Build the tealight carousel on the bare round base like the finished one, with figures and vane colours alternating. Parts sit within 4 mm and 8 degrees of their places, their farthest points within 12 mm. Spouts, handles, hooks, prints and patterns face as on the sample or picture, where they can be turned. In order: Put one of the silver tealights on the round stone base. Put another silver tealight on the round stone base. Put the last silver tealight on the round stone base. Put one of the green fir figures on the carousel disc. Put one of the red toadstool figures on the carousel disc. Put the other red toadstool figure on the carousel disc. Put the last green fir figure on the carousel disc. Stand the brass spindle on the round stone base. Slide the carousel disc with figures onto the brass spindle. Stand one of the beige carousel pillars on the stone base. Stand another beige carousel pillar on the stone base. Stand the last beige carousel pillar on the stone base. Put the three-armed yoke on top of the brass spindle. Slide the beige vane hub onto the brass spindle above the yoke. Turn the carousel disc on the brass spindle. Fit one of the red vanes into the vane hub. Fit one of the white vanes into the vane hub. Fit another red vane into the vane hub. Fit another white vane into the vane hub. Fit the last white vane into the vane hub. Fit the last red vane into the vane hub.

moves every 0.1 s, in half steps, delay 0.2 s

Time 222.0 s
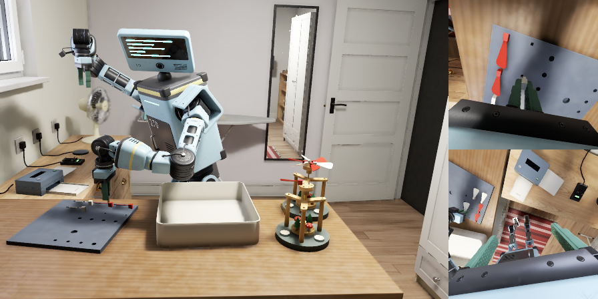C516 R338551676500600500443500582110e327532742 L389649582499600500498500400010e465609575

L623468480502446500500e629432500
L623470480502446498500
L619470481502448498500
L614472479500450500500
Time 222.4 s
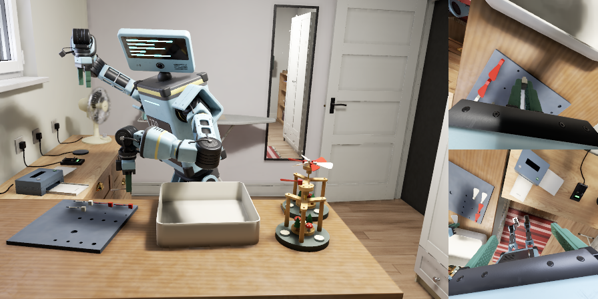C516 R339551676500600500443500582110e327532742 L414639578498600500535500406010e491595572

L613474481500452500500e603354553
L615472481500450500500e590358570
L618470479500448500500e580372586
L622470478502446500500e565390593
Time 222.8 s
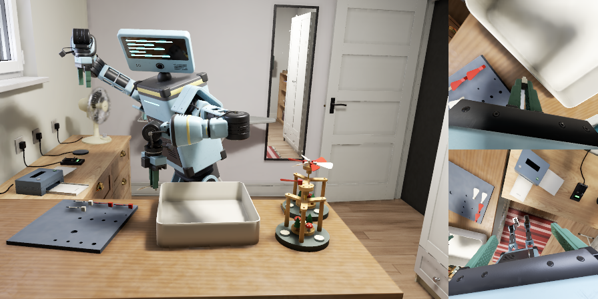C516 R339551676500600500443500582110e327532742 L439633574499600500567500426010e516568580

L622470478502446500500e555410598
L622468478500446498500e547430597
L622468478500448498500
L622470478500448498500
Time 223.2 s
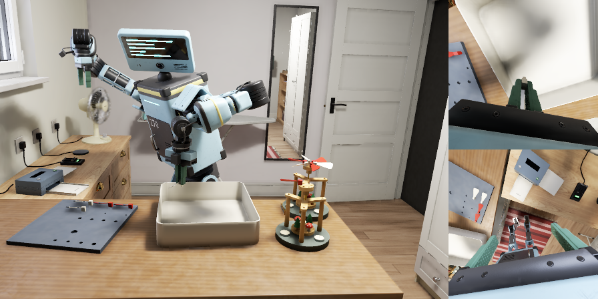C516 R339551676500600500443500582110e327532742 L465626569498600500591502459010e531543600

L622472478500446498500
L622470478500446500500
L623470480500448500500
L623470480500448498500
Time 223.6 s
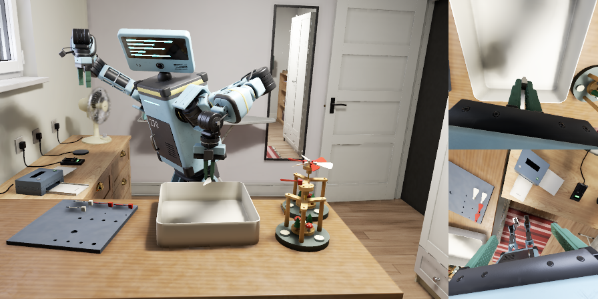C516 R339551676500600500443500582110e327532742 L492620565499600500600501498010e538534619

L620470479500446498500e510498535
L620470479500446500500
L622470478500446500500
L622470478500446498500
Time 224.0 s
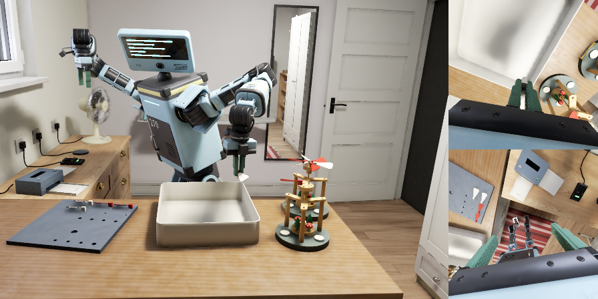C516 R339551676500600500443500582110e327532742 L519613560498600499593502538010e541531629

L620470479500448498500
L621472481500448498500
L620474479500446500500
L620476479500446500500
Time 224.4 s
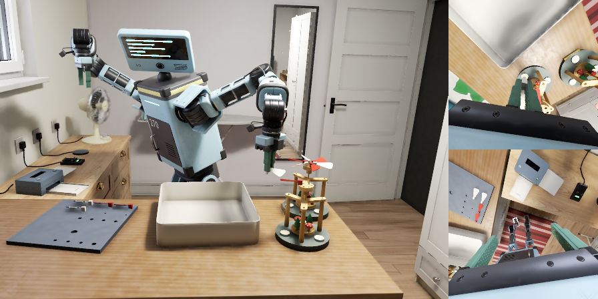C516 R339551676500600500443500582110e327532742 L545607556498600499570502572010e542532630

L614494479500450498500
L604516480500454498500
L579534485500466498500
L543548491500482498500
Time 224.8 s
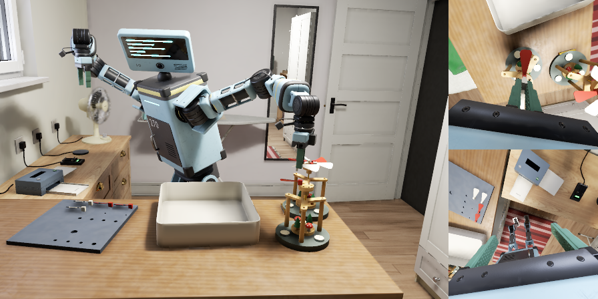C516 R339551676500600500443500582110e327532742 L571603551497600499536502593010e542538622

L518542496500492498500
L504522498
L500504500
hold
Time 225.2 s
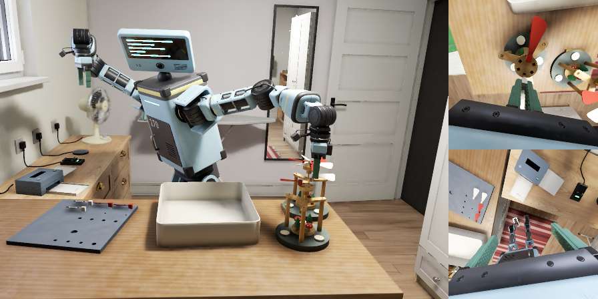C516 R339551676500600500443500582110e327532742 L583611549498600498520502598010e543548615

hold
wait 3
L500502500
L498506502
L496510502
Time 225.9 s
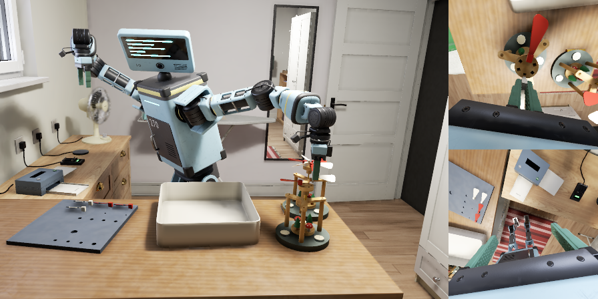C516 R339551676500600500443500582110e327532742 L583612549498600498520502598010e543548615

L498510500500500498500
L500508500
L500508500
L498510500
